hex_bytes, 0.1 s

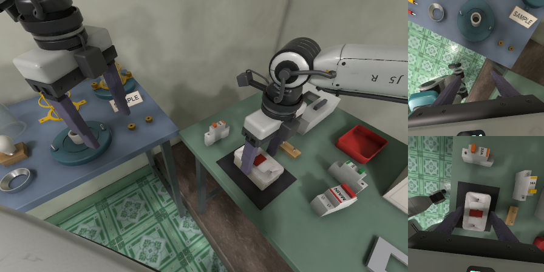R 140 405 284, 0 100 1, 81 -1 59, 85. L -196 279 283, 1 100 0, 35 -1 94, 90. Base. Head 21 48. Camera 456, 0 74 67, 100 0 0

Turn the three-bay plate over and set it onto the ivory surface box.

8008008008008008005498008008008008008004C9800800800800800
